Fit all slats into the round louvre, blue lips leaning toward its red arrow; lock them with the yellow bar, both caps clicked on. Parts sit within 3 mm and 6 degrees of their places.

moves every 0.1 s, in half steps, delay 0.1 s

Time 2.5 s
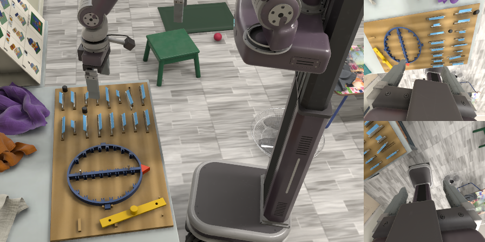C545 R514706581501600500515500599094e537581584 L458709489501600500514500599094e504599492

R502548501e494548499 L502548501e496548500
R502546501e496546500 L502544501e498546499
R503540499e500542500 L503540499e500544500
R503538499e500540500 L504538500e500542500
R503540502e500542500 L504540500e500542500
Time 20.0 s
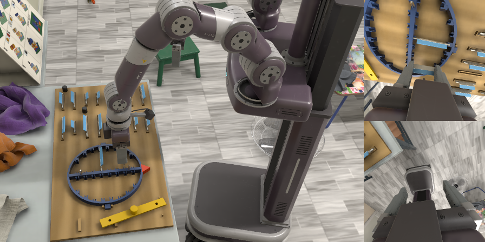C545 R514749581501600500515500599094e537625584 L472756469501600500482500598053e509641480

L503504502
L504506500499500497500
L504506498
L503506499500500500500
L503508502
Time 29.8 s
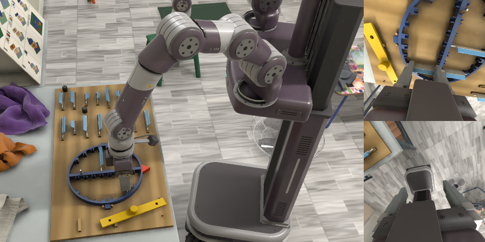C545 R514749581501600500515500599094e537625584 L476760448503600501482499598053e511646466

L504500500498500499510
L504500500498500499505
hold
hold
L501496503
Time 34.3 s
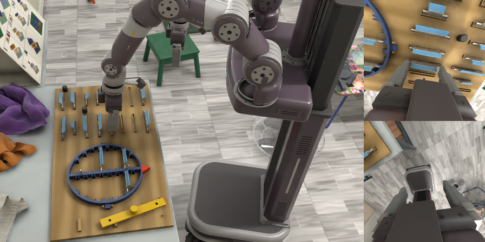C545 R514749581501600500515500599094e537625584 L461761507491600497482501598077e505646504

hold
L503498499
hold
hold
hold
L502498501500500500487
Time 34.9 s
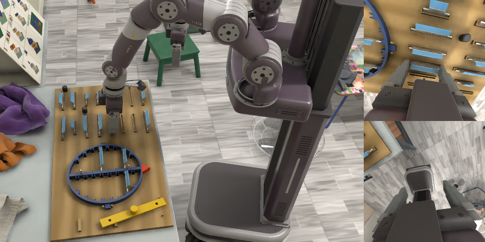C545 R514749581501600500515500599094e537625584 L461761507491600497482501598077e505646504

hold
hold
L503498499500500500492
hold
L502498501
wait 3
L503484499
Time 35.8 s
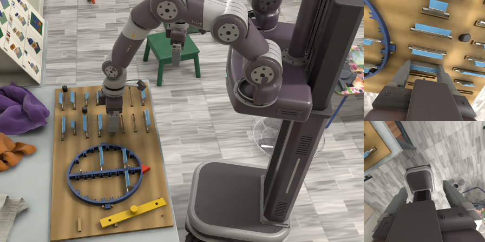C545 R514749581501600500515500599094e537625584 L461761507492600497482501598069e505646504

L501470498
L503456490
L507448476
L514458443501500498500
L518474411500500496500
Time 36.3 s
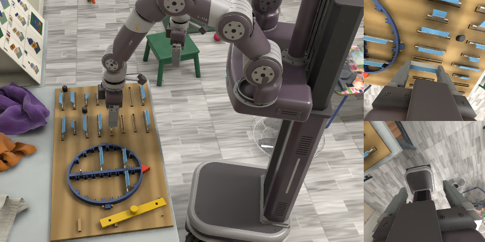C545 R514749581501600500515500599094e537625584 L463750498492600498482500598069e509638500

L522488388501500494500
L524494376501500494500
L526498372499500493500
L526498372498500495500
L525500374498500495500
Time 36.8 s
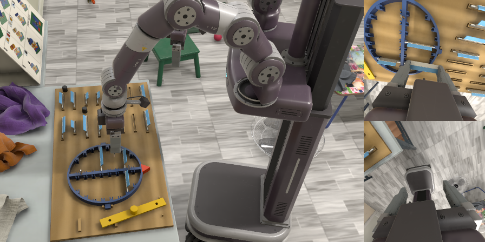C545 R514749581501600500515500599094e537625584 L469749465497600500482499598069e512638480

L526504381499500493500
L520510403498500495500
L515520428498500496500
L509526459
L504526484
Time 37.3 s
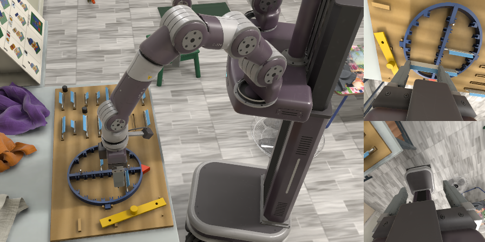C545 R514749581501600500515500599094e537625584 L472753446501600501482500598069e512644467

L502518497
L503508499
hold
hold
hold
L501498503
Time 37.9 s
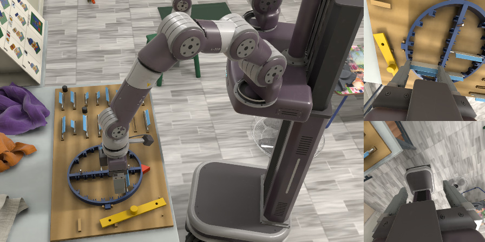C545 R514749581501600500515500599094e537625584 L473756445501600500482500598069e512646466

hold
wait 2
L503498502501500498500
L502500504
L502502505501500498500
L502502504501500498500
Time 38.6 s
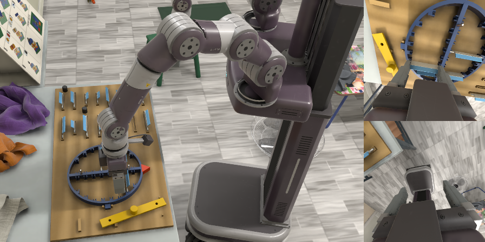C545 R514749581501600500515500599094e537625584 L473757445502600501482500598069e511646466

L503504502
L502504504
L502506504
L503506502
L503508502
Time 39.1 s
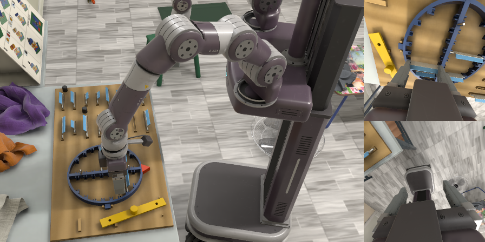C545 R514749581501600500515500599094e537625584 L473759446503600501482500598069e510648466

L503508502
L503506502
hold
hold
L502498501500500500500
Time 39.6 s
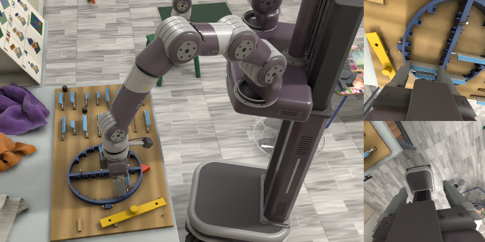C545 R514749581501600500515500599094e537625584 L473760446503600500482500598069e510648465

hold
hold
R502498501
L502498501500500500510
L502498501500500500509
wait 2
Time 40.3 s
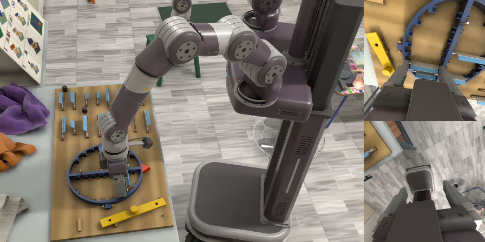C545 R514749581501600500515500599094e537625584 L473760446503600500482500598078e510649465

hold
hold
hold
hold
L503490502
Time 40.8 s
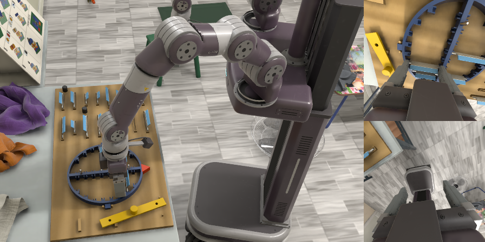C545 R514749581501600500515500599094e537625584 L473760446503600500482500598078e510649465

L503480502
L502470504
L500466509
L492472526
L484482548501500503500
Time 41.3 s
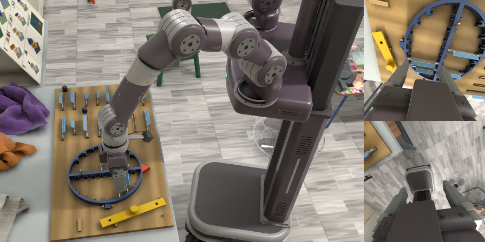C545 R514749581501600500515500599094e537625584 L472754448503600500482500598078e512644468

L474490577500500504500
L467494599499500506500
L463496610499500506500
L462498612499500506500
L463500610500500504500
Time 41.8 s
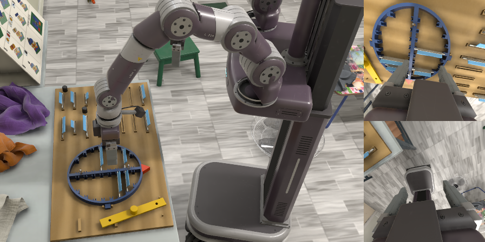C545 R514749581501600500515500599094e537625584 L462752477498600498482501598078e508642484

L463500610502500505500
L463498610501500507500
L464498604501500507500
L472504585502500505500
L479510562500500504500
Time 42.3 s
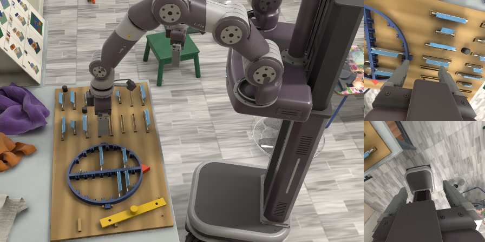C545 R514749581501600500515500599094e537625584 L454753501493600498482501598078e505645500

L486512536
L496512516
L500508504
L502502501502500501500
hold
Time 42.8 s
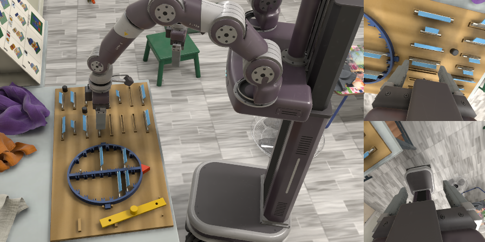C545 R514749581501600500515500599094e537625584 L452756506492600498482501598078e503647503

L503498499
hold
hold
L500510500
L500522500499500502500
L502526501
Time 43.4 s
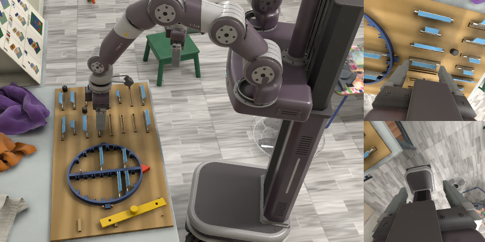C545 R514749581501600500515500599094e537625584 L452758506492600498482501598078e502649503

L502520501
L502510501
hold
hold
L503498499502500501486
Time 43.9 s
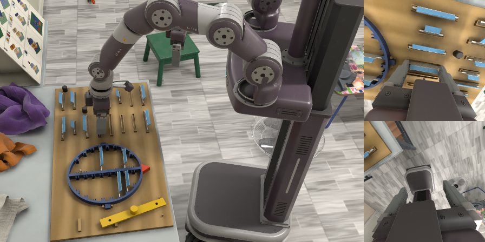C545 R514749581501600500515500599094e537625584 L451761506492600497482501598078e501651503

hold
hold
L502498501500500500492
hold
hold
hold
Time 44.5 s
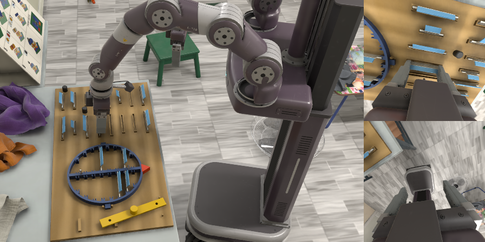C545 R514749581501600500515500599094e537625584 L452761506491600498482500598069e501651503

hold
L502484501
L501468498
L504454489
L509450475
L517458445499500497500
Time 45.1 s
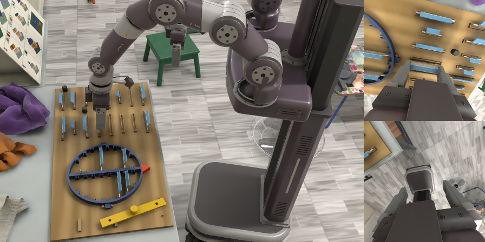C545 R514749581501600500515500599094e537625584 L452753503491600498482500598069e505645501

L524472413499500493500
L530486391501500494500
L534496379501500494500
L534500375499500493500
L534500375498500495500
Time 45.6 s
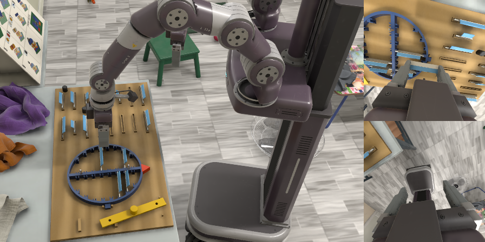C545 R514749581501600500515500599094e537625584 L460749471497600500482499598069e508641484

L534500379498500495500
L534502384498500495500
L529510404498500495500
L520520428
L511526460499500497500
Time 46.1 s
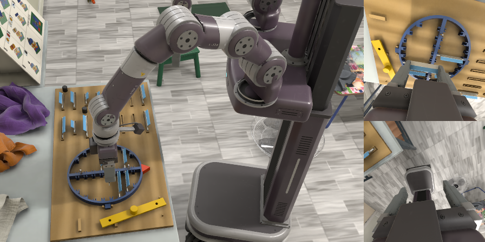C545 R514749581501600500515500599094e537625584 L467752447501600501482499598069e511645468

L506526485
L504518498
L502508501
hold
hold
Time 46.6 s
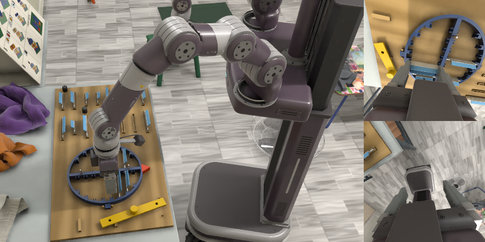C545 R514749581501600500515500599094e537625584 L467756445501600501482500598069e509649466

hold
hold
L503498502
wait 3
L502500501
L503504502
L503506502
L502504504
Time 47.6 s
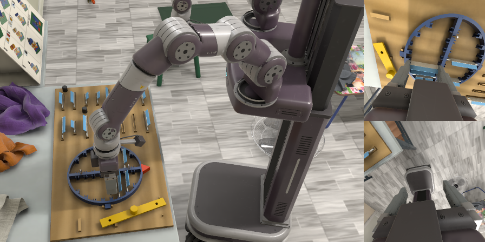C545 R514749581501600500515500599094e537625584 L467758445502600501482500598069e509650466

L502504504
L502506504
L503508502
L506510501
L506506501
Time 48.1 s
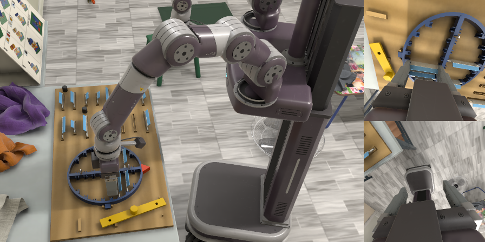C545 R514749581501600500515500599094e537625584 L467760445501600501482500598069e509651465

hold
L505500503
hold
hold
L502498501500500500500
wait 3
L502498501500500500510
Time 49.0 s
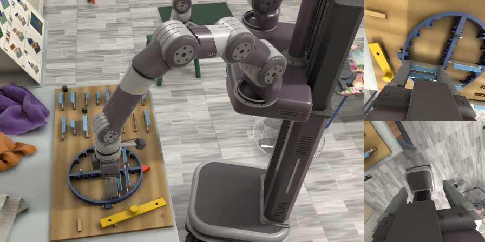C545 R514749581501600500515500599094e537625584 L467760445501600500482500598071e508651465

L502498501500500500508
hold
hold
hold
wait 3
L503488502
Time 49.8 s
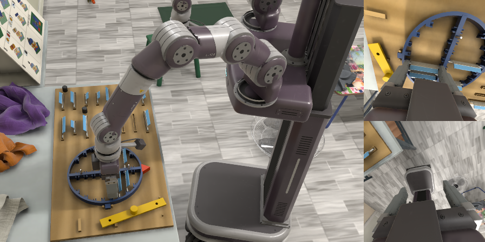C545 R514749581501600500515500599094e537625584 L467760445501600500482500598077e508651465

L505480503
L505470503
L506464510
L510470531
L519480557
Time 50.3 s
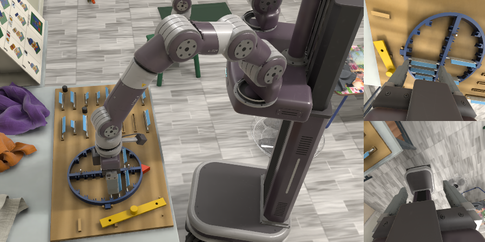C545 R514749581501600500515500599094e537625584 L469754448501600500482500598077e511645468

L529490587499502502500
L535494612500502504500
L540496624500500504500
L541498627500500504500
L541498627502500505500
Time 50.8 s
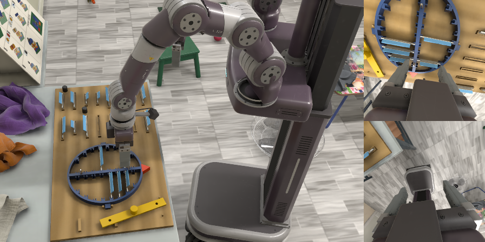C545 R514749581501600500515500599094e537625584 L477752473498600499482501598077e515636485

L542498625502500505500
L540498624500500504500
L539500618502500505500
L532506598
L524512571
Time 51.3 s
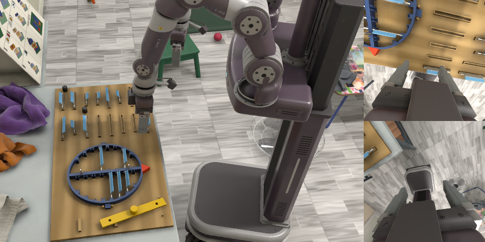C545 R514749581501600500515500599094e537625584 L488753507492600497482501598077e520632504

L515514543
L507514520502500501500
L503510506
L503506502
hold
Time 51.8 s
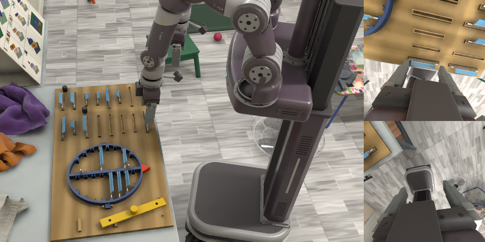C545 R514749581501600500515500599094e537625584 L490756513492600498482501598077e519634508

hold
hold
L502510497501502498500
L503522495501502494500
L502524497
